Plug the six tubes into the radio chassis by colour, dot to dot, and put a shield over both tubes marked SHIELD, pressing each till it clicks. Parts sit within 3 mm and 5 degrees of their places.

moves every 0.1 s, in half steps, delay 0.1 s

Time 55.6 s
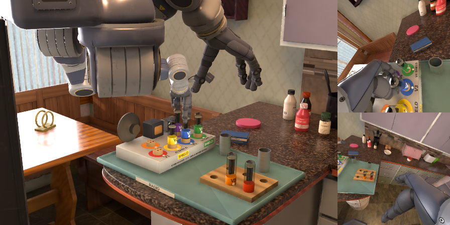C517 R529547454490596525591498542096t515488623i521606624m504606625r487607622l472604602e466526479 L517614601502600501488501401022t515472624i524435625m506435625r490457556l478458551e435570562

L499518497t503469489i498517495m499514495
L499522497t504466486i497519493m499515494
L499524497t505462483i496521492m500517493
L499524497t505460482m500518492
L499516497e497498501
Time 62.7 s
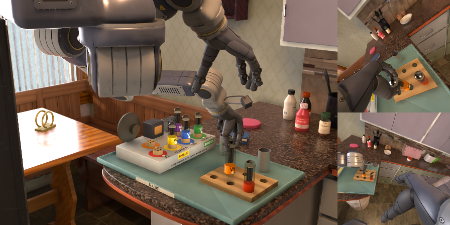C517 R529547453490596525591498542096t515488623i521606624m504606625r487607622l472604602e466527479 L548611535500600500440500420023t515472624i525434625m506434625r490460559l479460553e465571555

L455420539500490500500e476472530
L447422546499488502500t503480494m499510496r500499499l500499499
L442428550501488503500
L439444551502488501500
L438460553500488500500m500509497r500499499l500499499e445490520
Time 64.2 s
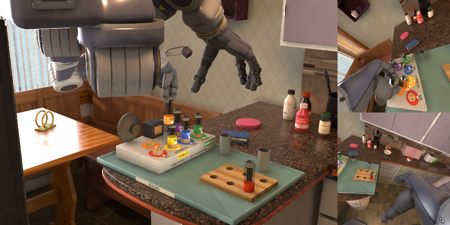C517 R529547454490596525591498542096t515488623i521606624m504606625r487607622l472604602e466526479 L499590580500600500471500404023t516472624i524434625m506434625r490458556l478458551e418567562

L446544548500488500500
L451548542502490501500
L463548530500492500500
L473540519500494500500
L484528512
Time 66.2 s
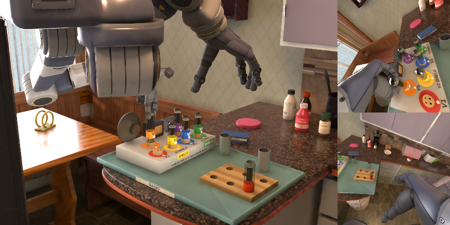C517 R529547454490596525591498542096t515488623i521606624m504606625r487607622l472604602e467526479 L486607591500600501479501402023t516472624i524434625m506434625r490458556l478458551e404573550

hold
L499502497
L499504497
hold
L497502496
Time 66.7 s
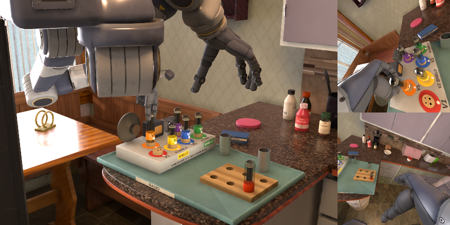C517 R529547454490596525591498542096t515488623i521606624m504606625r487607622l472604602e467526479 L486608591499600501480501402023t516472624i524434625m506434625r490458556l478458551e405574550

hold
L499498497
hold
hold
L499506497t502476492i497514496m500511495
L499514497t504464485i496520493m499517492l501500501
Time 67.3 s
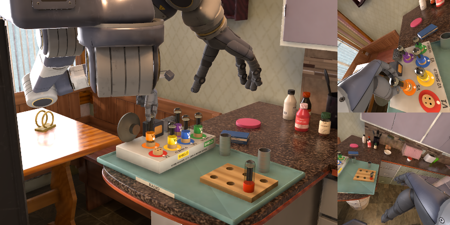C517 R529547454490596525591498542096t515488623i521606624m504606625r487607622l472604602e467526479 L486609591499600501480501402023t516472624i524435625m506434625r490458556l478458551e405575549

L497516496t505462482i497521492m499519491
L497516496t505461482i497522492
L499520497
L499524497
L499528497t504462482i498521492m500518492
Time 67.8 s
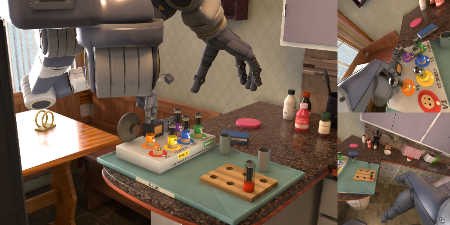C517 R529547453490596525591498542096t515488623i521606624m504606625r487607622l472604602e466527479 L486611591500600503480503402021t516471624i523434625m505435624r490458556l479458551e404576548

hold
L498520499
L498512499
L498504499e498494503
L499498497
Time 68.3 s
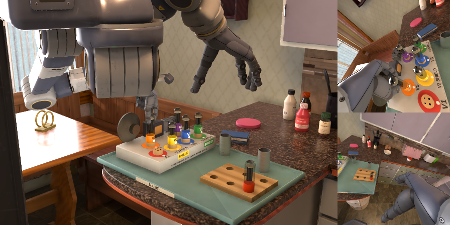C517 R529547453490596525591498542096t515488623i521606624m504606625r487607622l472604602e466527479 L486611591500600502480502402021t516471624i525435625m505435624r490458556l479458551e404576548

L499496497
L499494497
hold
hold
L497498496t503470488i496515495m501513495
L497500496t501489497i499505498m500505498
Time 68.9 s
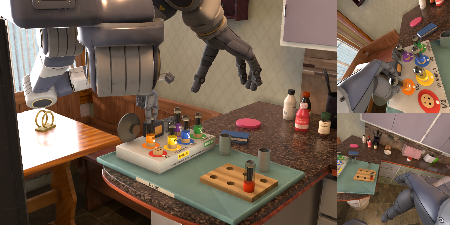C517 R529547454490596525591498542096t515488623i521606624m504606625r487607622l472604602e466526479 L486611591499600501480501402021t516471624i525435625m505435624r490458556l479458551e405575549

Lt500501500i500499500m500499500
L499498497t500502500i501499500m499498500
Lt500503500i500498500m500497500
Lt500503500i500497500m500496500
Lt499510500i499491500m501491500r500500503l500502502
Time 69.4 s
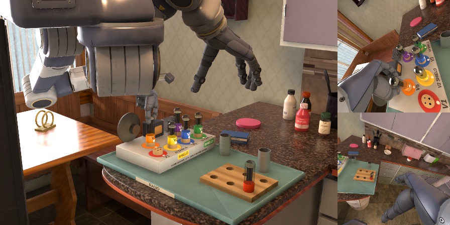C517 R529547454490596525591498542096t515488623i521606624m504606625r487607622l472604602e466526479 L486611591499600501480501402029t516475624i525432625m505431625r490458556l479458551e404575549

Lt499508500i499493500m501494500r500501504l500501503
Lr500500505l501502506
Lt500501500i499499500r500501504l500500504
L499492497r499500503l500500503
L499480497l500500502
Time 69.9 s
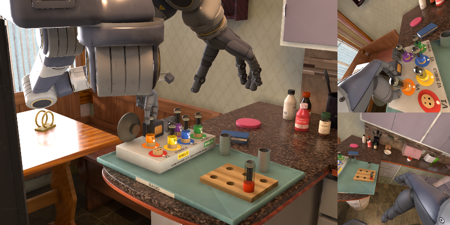C517 R529547454490596525591498542096t515488623i521606624m504606625r487607622l472604602e466526479 L486611591499600501480501402043t515482624i524425625m506425625r490458562l479460557e404575549

L504462493r500500502
L510450487500502500500
L524456474r500500502l500501501e521484528
L539470460500504500500r500501501e534490529
L554486445500504500500r500501501e550500526
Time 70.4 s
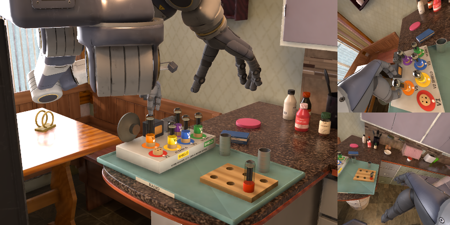C517 R529547454490596525591498542096t515488623i521606624m504606625r487607622l472604602e466526479 L490601588500600501479501402042t515482624i524425625m506425625r490459565l478461559e408572553

L565496438500504500500r500501501e565504523
L570498432500506500500e573504521
L571498430500506500500e580504517
L571498430500506500500e584502513
L571498430500506500500e587500508
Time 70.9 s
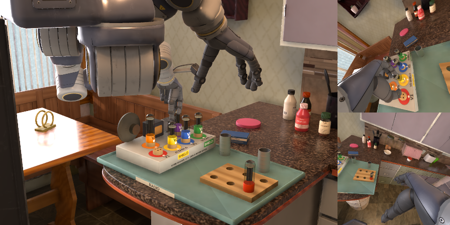C517 R529547454490596525591498542096t515488623i521606624m504606625r487607622l472604602e466526479 L509600570499600501474501404042t515482624i524425625m506425625r490460566l478461559e426572560

L571498430500506500500e590498503
L571500430499506497500e589496497
L571498430499506497500
L571498430500506500500
L573498431500506500500
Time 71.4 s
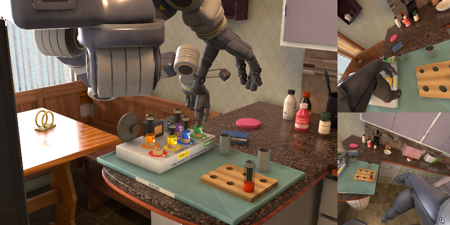C517 R529547454490596525591498542096t515488623i521606624m504606625r487607622l472604602e466527479 L529600552500600501468501405042t515482624i524425625m506425625r490460566l478461559e451572560

L571500430500506500500e584484474
L571506430499506497500e579484469
L571516430499506497500e572490462
L568532432500506500500e565496454
L563546437500506500500e557500452
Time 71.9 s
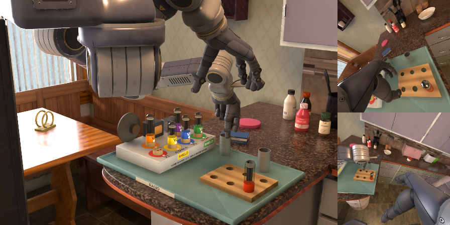C517 R529547454490596525591498542096t515488623i521606624m504606625r487607622l472604602e466527479 L550603533500600500463500407042t515482624i524425625m506425625r490460566l478461559e474569551

L553552447e542504457
L539548460499502497500
L523532476499502497500
L509516489
hold
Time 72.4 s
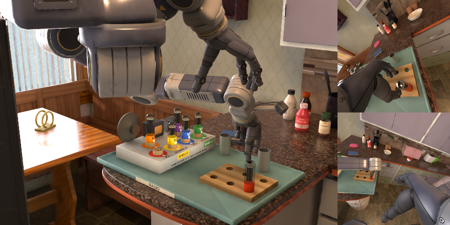C517 R530547453490596525591498542096t515488623i521606624m504606625r487607622l472604602e466527479 L562615522500600500461500408042t515482624i524425625m506425625r490460566l478461559e485570540

L498500499
hold
hold
L498508499
L498518499
L498526499
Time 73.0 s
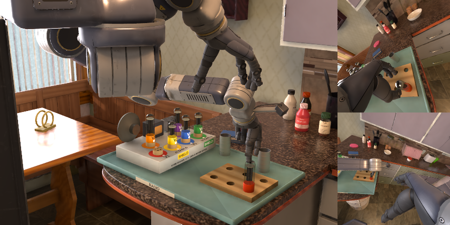C517 R529547453490596525591498542096t515488623i521606624m504606625r487607622l472604602e466527479 L562616522501600500461500408042t515482624i524425625m506425625r490460566l478461559e485570540

L498530499501500503500t500496500i500504500m501503500
L498526499t500495500i500505500m501504500
L499518497t500495500i500505500m500504500
L499510497t500496500i500505500m500504500
L497504496t500496500i500505500m500504500
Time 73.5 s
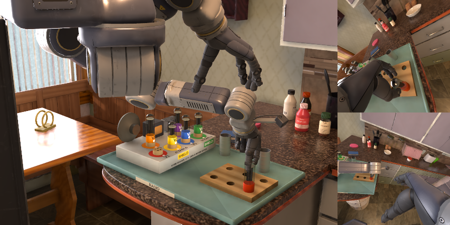C517 R529547453490596525591498542096t515488623i521606624m504606625r487607622l472604602e466527479 L562623522499600500461500408033t515477624i524430625m506429625r490460566l478461559e484573538

L497502498t500496500i500505500m500504500
Lt500496500i500505500m500504500
Lt500501500i500505500m500504500
Li499500500m500504500
L499500497t500494499i499503499m500501500l501500500
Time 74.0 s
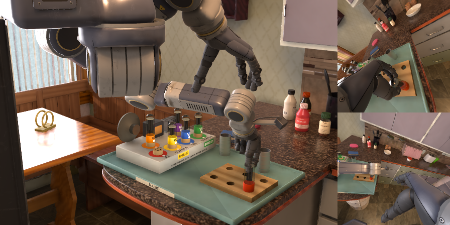C517 R529547453490596525591498542096t515488623i521606624m504606625r487607622l472604602e466527479 L562624522499600500461500408026t515476625i524436626m506435625r490460566l478461559e484573538

Lt501485497i499505499m500502499r500500498l501500498
L499498497t501482496i499507498m500504498r500500497
L498490499t501485497l501500497
L498480499t501485496i499509497m500508497r500500497
L496454500501502498500i499510497r500500497l501499498e506482515
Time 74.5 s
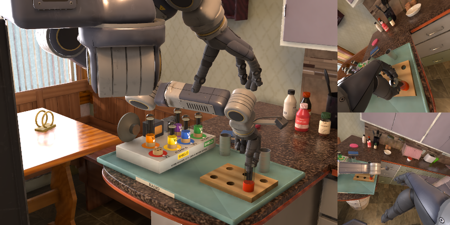C517 R529547453490596525591498542096t515488623i521606624m504606625r487607622l472604602e466527479 L562622522499600500461500408023t515473624i524435626m506434625r490460563l479461557e484572539

L491430504500506500500l500500498e502474524
L478426515500518500500t502484496r500500497l500500498e482480540
L462436527500534500500l500500498e454488557
L440460542500550500500t502482495i498510497m499508497r500499497l500499498e413500573
L425480556500564500500t502480494i498511497m499509497l500499498e375506576
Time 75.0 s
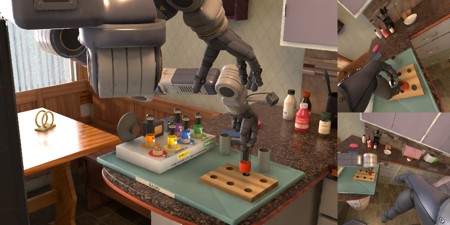C517 R530547453490596525591498542096t515488623i521606624m504606625r487607622l472604602e466527479 L557607526500600500448500415023t515473624i524436625m507434625r490460559l479461554e479568548

L416494560499572502500t502479494r500499498e349506569
L413498561499574502500r500499498l500499499e339494554
L413498561500574500500l500499499e336480539
L413498561500574500500e348462525
L419500558499570502500m500510496r499498499
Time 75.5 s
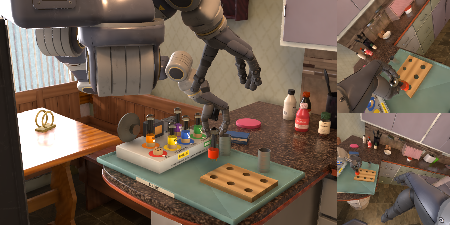C517 R529547454490596525591498542096t515488623i521606624m504606625r487607622l472604602e466526479 L535605542500600501406500466023t515473624i524436626m506435625r490459556l478459551e438567564

L425498556500566500500
L428498556500562500500e422448504
L430498555500560500500
L430498555500562500500
L425498556500568500500
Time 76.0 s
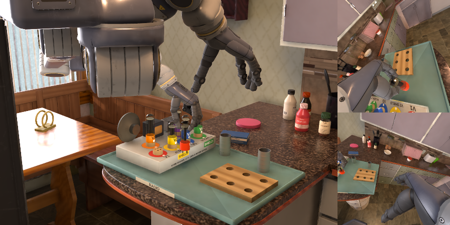C517 R529547454490596525591498542096t515488623i521606624m504606625r487607622l472604602e467526479 L513605558501600501404500528023t515473624i524436626m507435625r490457556l478459551e412555565

L421498554500570500500
L433502545500560500500
L449506533499548502500e513488510
L468510521501530503500e513488510
L483510509502514501500
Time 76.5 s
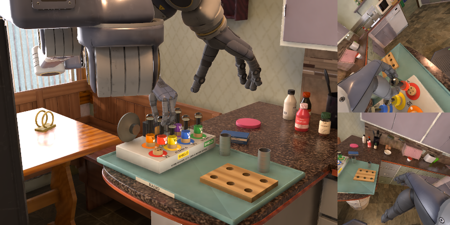C517 R529547454490596525591498542096t515488623i521606624m504606625r487607622l472604602e467526479 L494606572502600500436501577023t515473624i524436626m507435625r490457556l478459551e409553565

L493508501
hold
L499500497501500503500
hold
hold
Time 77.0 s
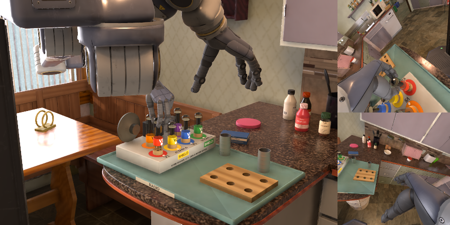C517 R529547454490596525591498542096t515488623i521606624m504606625r487607622l472604602e467526479 L493608573501600500439500579023t515473624i524436626m507435625r490457556l478459551e410554565

hold
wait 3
L498498495
L498500495499498497500
L498502495
L497502496498498499500
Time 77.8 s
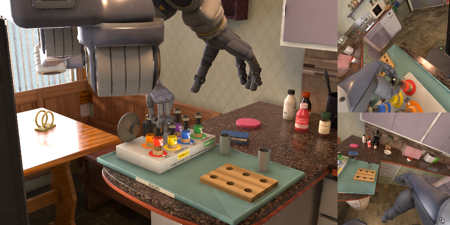C517 R529547454490596525591498542096t515488623i521606624m504606625r487607622l472604602e467526479 L493608573501600500438501579023t515473624i524436626m507435625r490457556l478459551e409554565

L497502496
L499502497
L499502497
L499504497
hold
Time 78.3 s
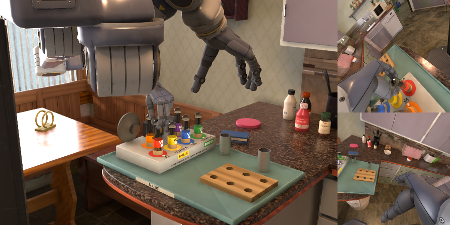C517 R529547454490596525591498542096t515488623i521606624m504606625r487607622l472604602e467526479 L493609573502600499438502578023t515473624i524436626m507435625r490457556l478459551e409555564

L499502497
hold
hold
hold
L498506495t504470488i497516494m499515493r500500501
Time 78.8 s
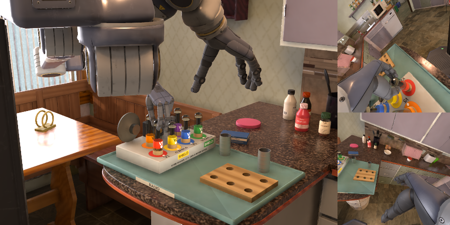C517 R529547454490596525591498542096t515488623i521606624m504606625r487607622l472604602e467526479 L493610573501600499438502578023t515473624i524436626m507435625r490457556l478459551e409555564

L498512495t506462483i497521492m499519491
L499514497t506461482
L499514497t505461482i497522491m499520490r500500499
L497518496
L497524496
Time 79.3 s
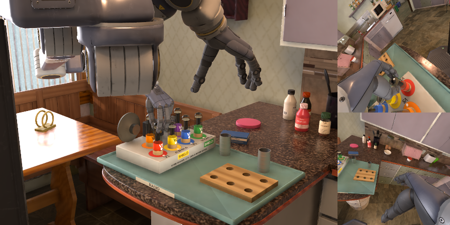C517 R529547453490596525591498542096t515488623i521606624m504606625r487607622l472604602e467526479 L493612573502600499437502578021t516472624i526437625m507435625r490457556l478459551e410557564

L499524497
Li495520492m498518492
L497516496
L497508496
L497502496
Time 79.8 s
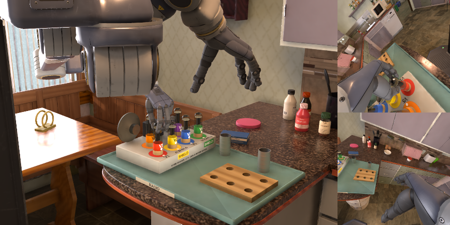C517 R529547453490596525591498542096t515488623i521606624m504606625r487607622l472604602e466527479 L493612573502600499437502578021t515472624i526438625m505436624r490457556l478459551e410557564

L498496495e498492503
L498494495
L497492496
hold
hold
L498496495t503469488i496515495m500514494
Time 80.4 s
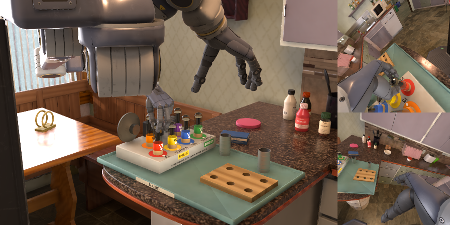C517 R529547454490596525591498542096t515488623i521606624m504606625r487607622l472604602e467526479 L493612573501600499438502578021t516472624i526437625m505435625r490457556l478459551e409556564

L498498495t501489497i498505498m500505498
Lt500501500i500499500m500499500
Lt500502500i501498500m500498500
Lt500503500i501497500m500497500
Lt501503500i501496500m500496500
Lt501509500i499490500m500491500r500502504l500500503
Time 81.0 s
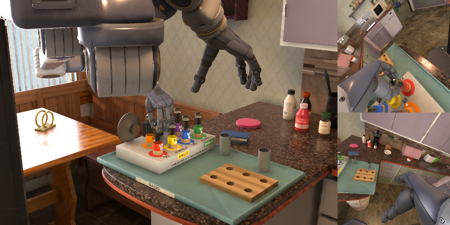C517 R529547454490596525591498542096t515488623i521606624m504606625r487607622l472604602e467526479 L493612573502600499438502578027t515476624i526435625m505433625r490457556l478459551e409556564

Lt500506500i498491500m501493500r500501504l500501503
Lr500502507l501502506
Lt499501500i498497500m501498500l501501504
L499492497t500506500i499493500m500493500r500500504l500500503
L499484497r500500502l500500502
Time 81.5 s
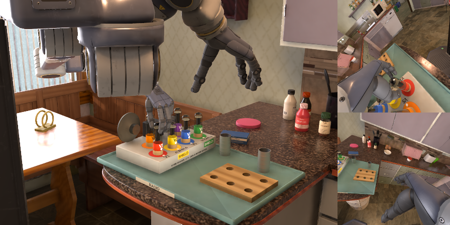C517 R529547454490596525591498542096t515488623i521606624m504606625r487607622l472604602e467526479 L493612573501600499438502578044t515483624i524424625m506424625r490460563l478460557e409556564

L502470497r500500502
L509460496503498499500
L524466495505496496500r500500502l501500501
L537480491507494492500
L557492488509490489500e519500506
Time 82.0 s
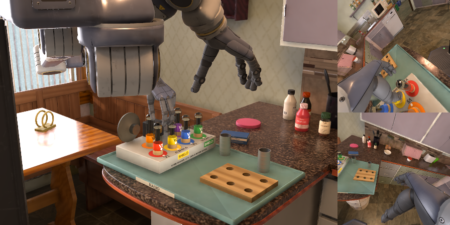C517 R529547454490596525591498542096t515488623i521606624m504606625r487607622l472604602e467526479 L497604573504600502436501577055t515488624i524418625m506418625r490459566l479461559e411554565

L571498487511488488500
L580500488514486487500
L587498484515486485500
L587498484515486485500e543504510
L587500484515486485500e544498511
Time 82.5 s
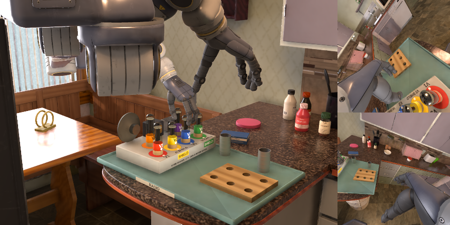C517 R529547454490596525591498542096t515488623i521606624m504606625r487607622l472604602e466526479 L519604570514598514427501569055t515488624i524418625m506418625r490459566l479460559e421555568

L587500484517484486500
L587498484517484486500
L587498484517486486500
L587502484519486487500
L587508484519486487500e571496501
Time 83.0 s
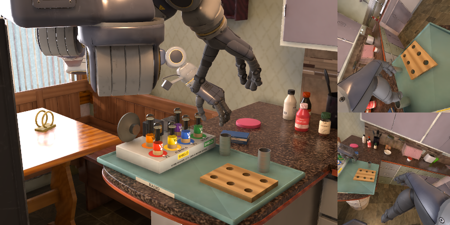C517 R529547454490596525591498542096t515488623i521606624m504606625r487607622l472604602e466526479 L544604568522592531418500558055t515488624i524418625m506418625r490459566l479460559e437555570

L588516485519486487500
L587530487520484488500
L586546486519484490500
L583558487519486490500
L576562487517488491500
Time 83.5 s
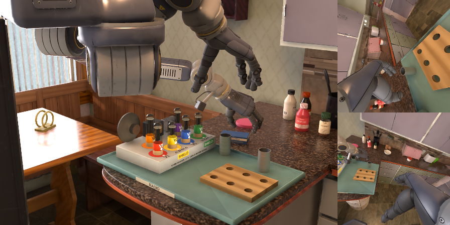C517 R529547454490596525591498542096t515488623i521606624m504606625r487607622l472604602e466526479 L566611565525584548412500547055t515488624i524418625m506418625r490459566l479460559e455558567

L559556489513490493500
L542544491512492495500
L523528497
L508514498504498497500
L500504500503498499500
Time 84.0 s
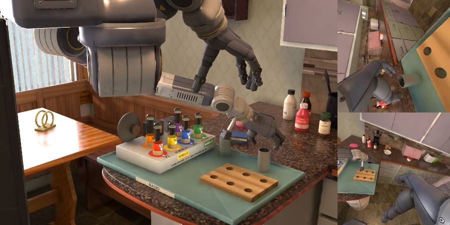C517 R530547453490596525591498542096t515488623i521606624m504606625r487607622l472604602e466527479 L581624563525577559408500540055t515488624i524418625m506418625r490459566l479460559e470566556

hold
hold
hold
L499506497
L497516496
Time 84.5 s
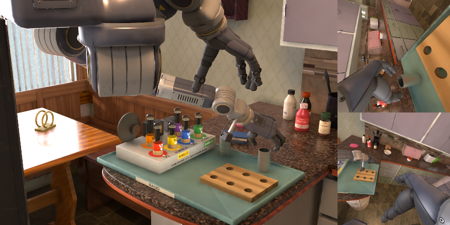C517 R529547454490596525591498542096t515488623i521606624m504606625r487607622l472604602e466527479 L582624564525576560408500539055t515488624i524418625m506418625r490459566l479460559e470567555

L497522496
L499524497t500495500i500504500m500504500
L499522497498500499500i500505500
L499516497t500495500i500505500m500505500
L497508496t500496500i500505500m500505500
